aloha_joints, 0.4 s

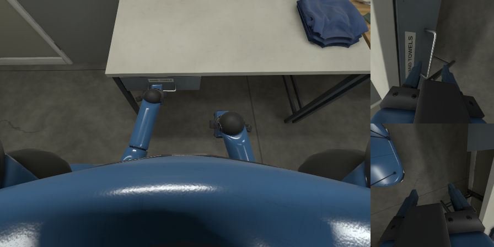R joints -22 -21 140 -8 -101 -70, 342 -140 851, 34 0 -94, 94 0 34, 78. L joints -13 1 96 -9 -61 -74, 566 134 750, 60 0 -80, -80 -1 -60, 52. Torso joints 625. Base. Head 0 69. Camera 86 0 1525, 36 0 -93, 0 -100 0
[-0.228, 0.013, 1.679, -0.157, -1.067, -1.298, 0.55, -0.385, -0.364, 2.447, -0.131, -1.757, -1.230, 0.83, 0.625, 0.000, 0.000, 0.000, -0.002, 1.201]

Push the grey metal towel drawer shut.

[-0.259, -0.096, 1.894, -0.169, -1.177, -1.284, 0.72, -0.385, -0.363, 2.449, -0.131, -1.760, -1.230, 0.91, 0.625, 0.000, 0.000, 0.000, -0.002, 1.201]
